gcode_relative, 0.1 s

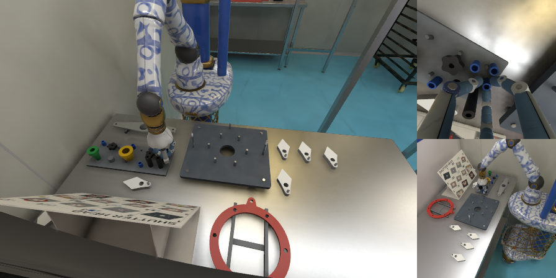R 502 -2 31, 1 1 -100, 1 100 1, 16, tips 0 -16 147, 14 8 147, -14 8 147. Base. Camera 924 245 620, -67 -12 -73, -16 99 -1

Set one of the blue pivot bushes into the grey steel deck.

G91 G1 X0.1 Y0.1 Z1.7 A0.0 B0.0 C0.0 S0.0
M100 (thumb) 0.0 5.8 -2.1
M100 (index) -5.6 -2.9 -3.0
M100 (middle) 5.6 -2.9 -3.0
